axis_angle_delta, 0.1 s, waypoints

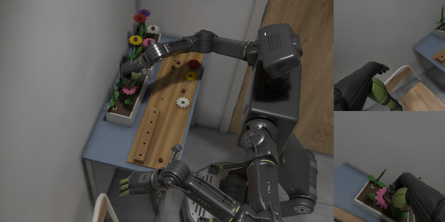R 590 -66 963, 1 11 -99, 100 -1 1, 0, tips 13 43 123, 17 51 125, 6 44 71, -10 40 63, -21 39 57. L 380 448 1071, 0 0 -100, -100 0 0, 96, tips 15 12 123, 21 -106 124, 4 -106 125, -13 -107 122, -28 -104 102. Base. Camera 221 992 2254, 11 -60 -80, -97 -25 5

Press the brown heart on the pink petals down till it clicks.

right position: -0.2 -0.1 -1.7; rotation: -0.44 0.90 -0.03 1.3; thumb: 0.7 3.6 -2.1; index: 0.8 -3.5 -2.3; middle: 0.0 0.0 -0.5; ring: 0.0 0.0 -0.4; little: 0.0 0.0 -0.4
left position: 0.0 0.0 0.0
base: 0.0 0.0 0.0
